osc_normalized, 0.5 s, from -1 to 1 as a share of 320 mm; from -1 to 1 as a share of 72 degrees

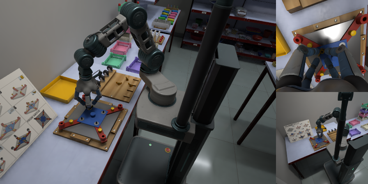R 422 159 79, 0 0 -100, -48 88 0, 29, tips 0 -24 157, 24 0 157, 0 24 157, -24 0 157. Base. Camera 23 777 754, 17 -75 -63, -95 -29 9

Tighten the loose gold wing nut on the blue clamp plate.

[-0.001, 0.000, -0.024, -0.003, -0.001, 0.494, 0.63, 0.000, 0.000, 0.000, 0.000, 0.000, 0.000, 0.000, 0.000, 0.000, 0.000, 0.000, 0.000, 0.000, 0.000, 0.000]
